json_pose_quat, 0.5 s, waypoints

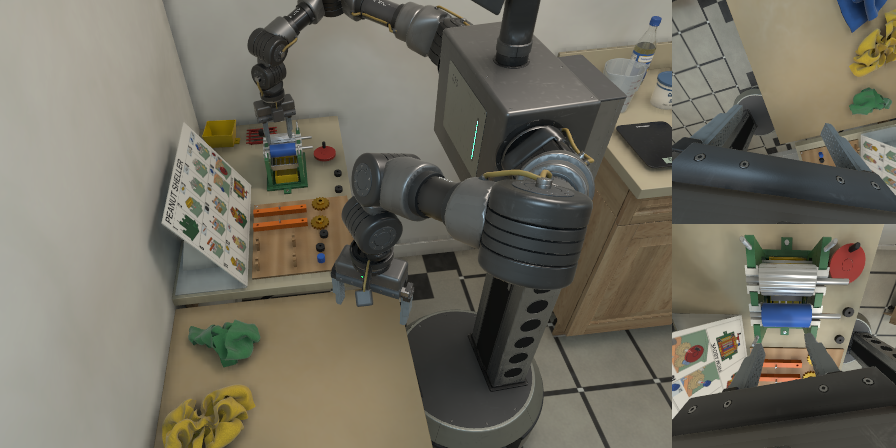R 524 -430 174, 0 0 -100, -98 -18 0, 56. L 400 339 314, 1 0 -100, 84 -54 0, 110. Base. Camera 508 874 1059, -7 -71 -70, -99 16 -6
{"right": {"position": [0.524, -0.430, 0.174], "rotation": [0.001, 0.770, -0.638, 0.001], "gripper": 0.056}, "left": {"position": [0.400, 0.339, 0.314], "rotation": [0.002, 0.877, 0.480, 0.002], "gripper": 0.110}, "base": [0.000, 0.000, 0.000]}

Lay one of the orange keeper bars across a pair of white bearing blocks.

{"right": {"position": [0.541, -0.342, 0.163], "rotation": [0.001, 0.958, -0.288, 0.001], "gripper": 0.032}, "left": {"position": [0.401, 0.340, 0.313]}}
